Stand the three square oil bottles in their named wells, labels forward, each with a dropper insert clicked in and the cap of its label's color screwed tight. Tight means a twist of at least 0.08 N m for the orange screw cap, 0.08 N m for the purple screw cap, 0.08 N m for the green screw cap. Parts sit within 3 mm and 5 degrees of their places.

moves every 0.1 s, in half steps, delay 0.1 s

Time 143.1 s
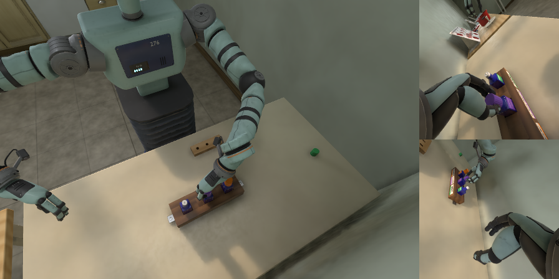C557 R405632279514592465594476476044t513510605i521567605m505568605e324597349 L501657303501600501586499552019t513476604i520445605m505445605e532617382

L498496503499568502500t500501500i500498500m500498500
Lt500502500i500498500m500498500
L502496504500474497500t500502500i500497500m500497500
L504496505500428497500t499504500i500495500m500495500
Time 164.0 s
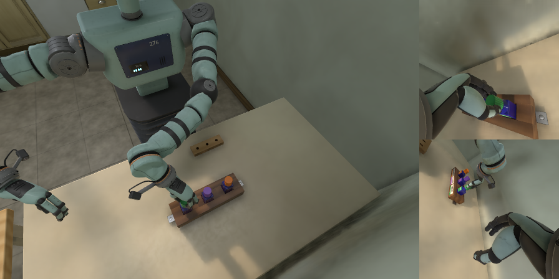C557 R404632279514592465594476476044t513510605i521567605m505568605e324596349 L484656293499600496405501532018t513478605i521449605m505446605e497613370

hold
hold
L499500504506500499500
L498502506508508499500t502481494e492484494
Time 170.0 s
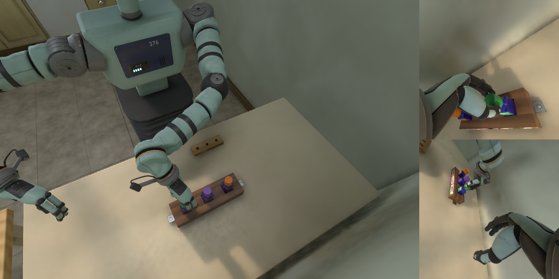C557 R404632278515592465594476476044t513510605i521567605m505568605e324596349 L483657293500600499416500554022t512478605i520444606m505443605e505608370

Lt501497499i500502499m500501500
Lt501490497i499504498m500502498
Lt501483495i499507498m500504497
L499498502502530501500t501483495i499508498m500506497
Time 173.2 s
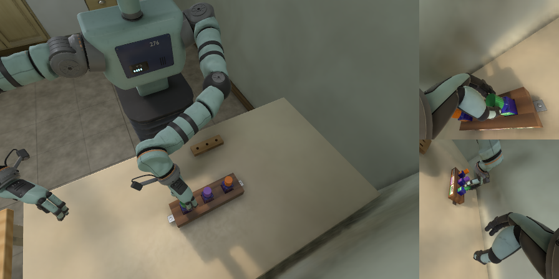C557 R405632279514592465594476476044t513510605i521567605m505568605e324596349 L484657294500600500418500558020t513478604i520445606m505446605e507607370

L500498503500580500500t501491498i499505499m500503499
L502498504502604501500t501491497i499507498m500504498
L504498505502612501500t501489497i499508498m500505498
L502498504499612502500t500488497i499509498m500506498
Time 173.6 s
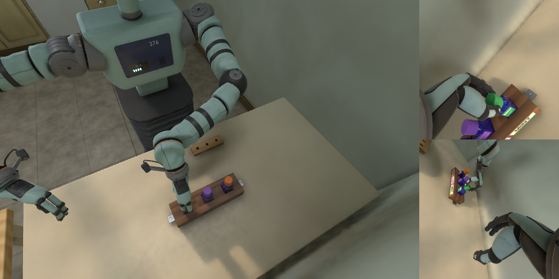C557 R405632279514592465594476476044t513510605i521567605m505568605e324596349 L484657294501600501476499597020t513478604i520445606m505446605e524608375

L499496504499612502500t500486496i499509497
L500496503499610502500t500485496m499506498
L502498501499610502500t500487497i499508498m499505498
L504496501500610500500t501495499i499503499m500502499
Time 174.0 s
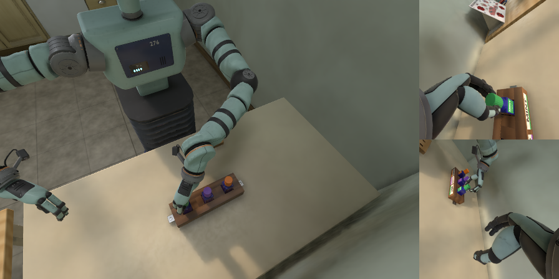C557 R404632279514592465594476476044t513510605i521567605m505568605e324596349 L484657294501600500556499583019t513477604i521446605m505446605e528612378

L503496502500606503500t501500500i500499500m501500500
L499498504499572504500t500501500i500499500m501499500
L496498505499526502500t500502500i500498500m500498500
L502496504500468497500t500502500i500498500m500497500
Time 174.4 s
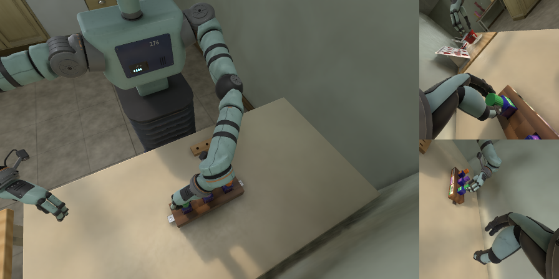C557 R404632278514592465594476476044t513510605i521567605m505568605e324596349 L483658293499600500590500544023t514479604i521444606m506445605e516611373

L504494505500420497500t500505500i500495500m500494500
L503496507499398502500i499494500m500494500
L500498507499394502500t499503500i499496500m500496500
L496498505499394502500
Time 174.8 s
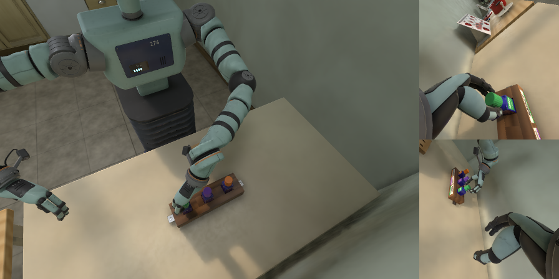C557 R405632279514592465594476476044t513510605i521567605m505568605e324596349 L484658294501600501541499591033t513483604i520438606m505438605e530610378

L496496502499394502500
L497496500500394500500e457476474
L500496503498392499500t500498500i500503500m500502500
L500496503498392499500t500495500i500506500m500505500
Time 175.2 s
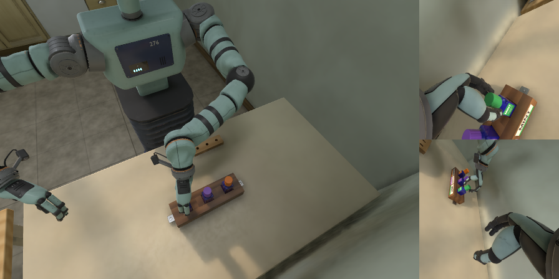C557 R404632279514592465594476476044t513510605i521567605m505568605e324596349 L484658294499600500462500592033t513483604i520438606m506438605e522605374

L500496503501396498500t500495500i500506500
L499496504501428498500t500495500i500506500m500505500
Lt500496500i500506500m500505500
L501496506t500499500i500502499m500505500
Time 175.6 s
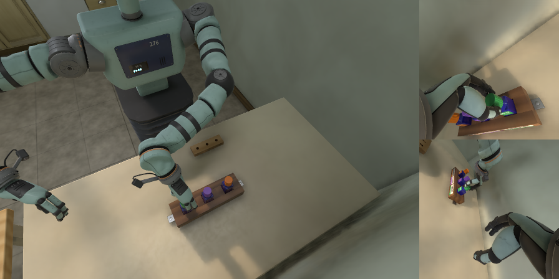C557 R404632278515592465594476476044t513510605i521567605m505568605e324596349 L483657293500600500421500561022t513479605i520444606m506444605e509604370

Li500503499m500501500
Lt501492498i499505498m500502498
L500496503500506500500t501485496i499508498m500504497
L500496503500544500500t502482495i499509498m499506497
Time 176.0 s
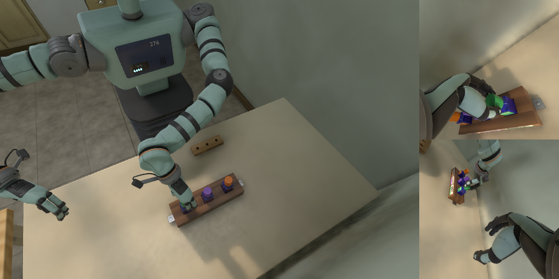C557 R405632279514592465594476476044t513510605i521567605m505568605e324596349 L484657294500600500422500563020t513478604i520446605m506445605e509604370

L500498503500586500500e578502522
L502496504500604500500i498510497m500506498
L503496507499608502500t501485496i498511497
L502496504499608502500
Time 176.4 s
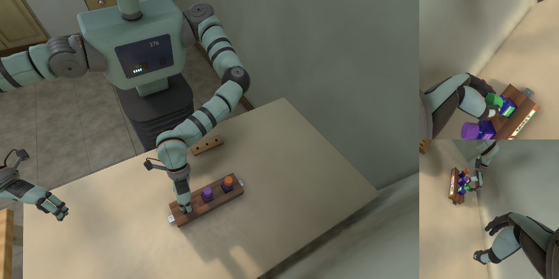C557 R405632279514592465594476476044t513510605i521567605m505568605e324596349 L484658294501600500483500599019t513477604i520445606m505446604e526606375

L500496503499608502500
L500496503499608502500
L502498501499608502500t501488497i499508498m500504499
L503496500500608500500t500496499i500503499m500501499
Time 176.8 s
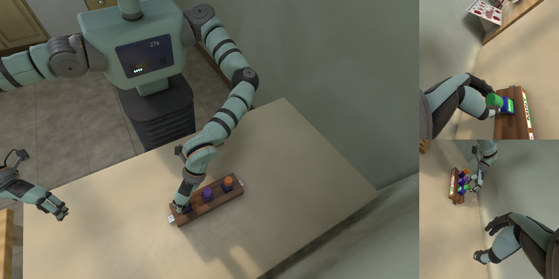C557 R404632279514592465594476476044t513510605i521567605m505568605e324596349 L484658294501600500560499580019t513477604i520445606m506446604e528611378

L502496501502600501500t500501500i500499500m500499500
L499496504500562503500t500501500i500499500m500499500
L498498506499512502500t500502500i499498500m500498500
L502496504498454499500t500502500i500497500m500498500
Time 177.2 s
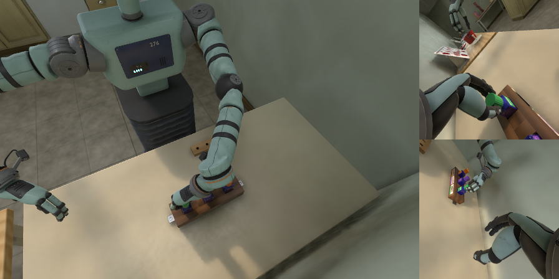C557 R404632278515592465594476476044t513510605i521567605m505568605e324596349 L484658293500600500589500545023t513479604i521444606m506444605e518611373

L504496505498408499500t500505500i500493500m500494500
L501496508500392500500
L498496506499392502500t500503500i500497499
L495498504499390502500t500501500
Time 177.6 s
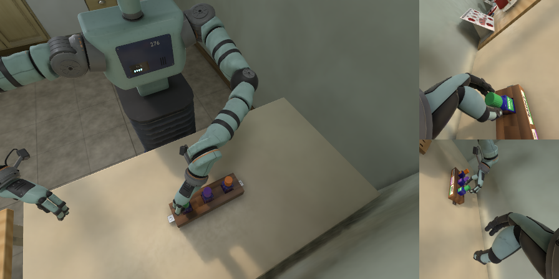C557 R405632279514592465594476476044t513510605i521567605m505568605e324596349 L484658294501600501534499594033t513484604i521437606m506438605e530607378

L496498502499386502500t500496500i499505500m500501501
L499496502498386499500t500494500m500504500e441476470
L502494501498390499500i500505500
L500494503498428499500t500495500i500506500m500505500
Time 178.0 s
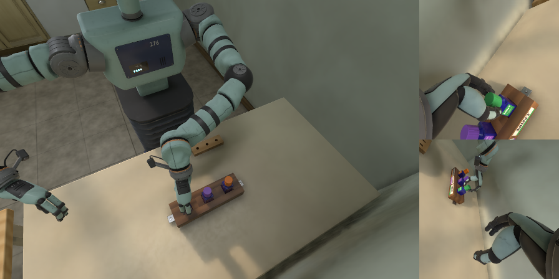C557 R404632278514592465594476476044t513510605i521567605m505568605e324596349 L484658293499600500452499588025t513479604i520442606m506441605e520602372

L501496506500474497500t500496500i500506499m500505500
Lt500496500i500501500
Lt500499500i500502500m499500500
Lt501493498i499504499m499502499
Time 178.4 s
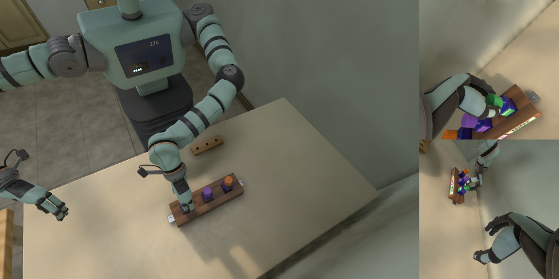C557 R405632279514592465594476476044t513510605i521567605m505568605e324596349 L484658294500600500442500581021t513478605i520444606m506444605e517602371

L499498502500506500500t501487496i499508498m499505498
L499498502500544500500t502483495i498510497m500508497
L502498504500588500500
L504498505500610500500t501485495i499511497
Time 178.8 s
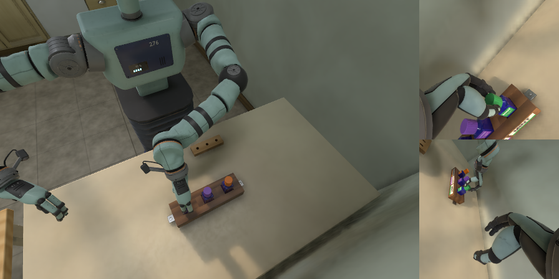C557 R404632278515592465594476476044t513510605i521567605m505568605e324596349 L483658293501600501472500596019t513476604i520445606m505445605e524603374

L504496505499616502500i499511497
L502496504499614502500
L502498501499610502500t500487496i498509497m500506498
L500496500499610502500t500494499i499503499m500503499
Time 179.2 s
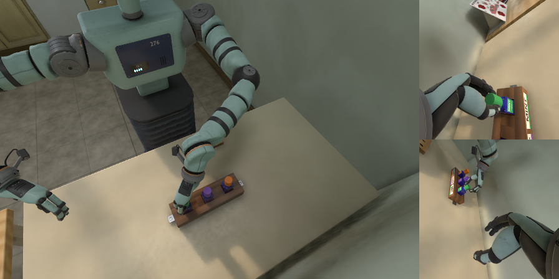C557 R405632279514592465594476476044t513510605i521567605m505568605e324596349 L484658294501600501554499584018t513476604i521445606m505445605e529609378

L503496500500608503500t501500500i500499500m500499500
L500498503500576503500t500501500i500498500
L497498508t500501500i500498500m500498500
L501494506500474497500t499502500i500498500m500497500
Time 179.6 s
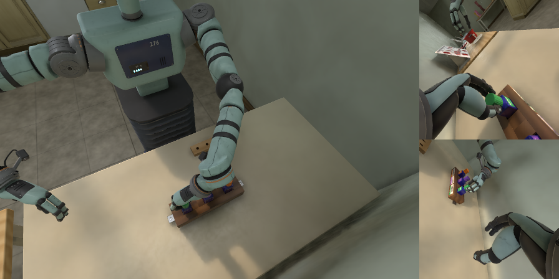C557 R404632278515592465594476476044t513510605i521567605m505568605e324596349 L483658293499600500590500543022t513478605i521443606m505443605e517611373

L504496505500426497500t500504500i500495500m500495500
L503498507499404502500t500505500i500494500m500495500
L501498506499398502500t500504500i500496500m500497500e541460512
L498496503499398502500
